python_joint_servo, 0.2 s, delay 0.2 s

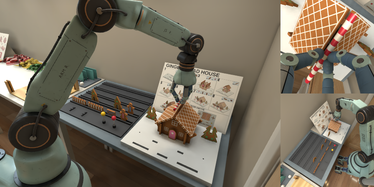R joints 45 23 84 7 67 50, 371 -373 197, -1 0 -100, -14 -99 0, 4, tips 0 -14 146, 6 6 144, -6 5 143. Torso joints 226. Base. Camera -268 -434 573, 81 33 -49, 38 -92 1
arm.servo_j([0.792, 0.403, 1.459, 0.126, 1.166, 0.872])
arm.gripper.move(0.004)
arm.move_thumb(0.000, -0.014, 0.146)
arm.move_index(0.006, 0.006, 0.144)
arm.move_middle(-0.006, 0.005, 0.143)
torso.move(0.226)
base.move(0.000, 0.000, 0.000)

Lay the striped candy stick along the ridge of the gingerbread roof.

arm.servo_j([0.794, 0.421, 1.461, 0.127, 1.146, 0.876])
arm.gripper.move(0.000)
arm.move_thumb(0.000, 0.001, 0.138)
arm.move_index(-0.007, -0.004, 0.134)
arm.move_middle(0.006, -0.004, 0.135)
